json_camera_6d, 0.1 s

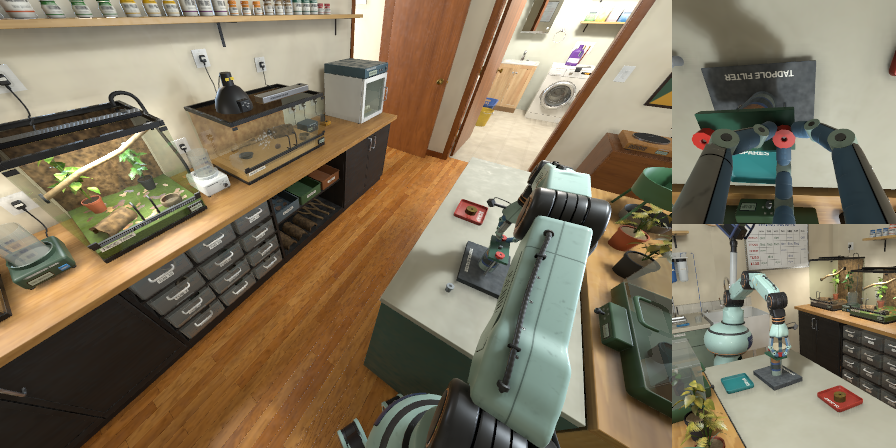R 603 47 809, -1 73 68, 91 -27 31, 19, tips 0 -18 146, 16 9 146, -15 8 146. Base. Camera 739, 0 -73 -69
{"arm": {"position": [0.603, 0.047, 0.809], "rotation": [-0.407, -0.626, 0.665, 0.913, -0.269, 0.306], "gripper": 0.019, "thumb": [0.000, -0.018, 0.146], "index": [0.016, 0.009, 0.146], "middle": [-0.015, 0.008, 0.146]}, "base": [0.000, 0.000, 0.000]}

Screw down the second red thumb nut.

{"arm": {"position": [0.604, 0.046, 0.809], "rotation": [0.069, -0.683, 0.728, 0.998, 0.055, -0.043], "gripper": 0.005, "thumb": [0.000, -0.002, 0.138], "index": [-0.003, 0.000, 0.135], "middle": [0.002, -0.003, 0.135]}, "base": [0.000, 0.000, 0.000]}
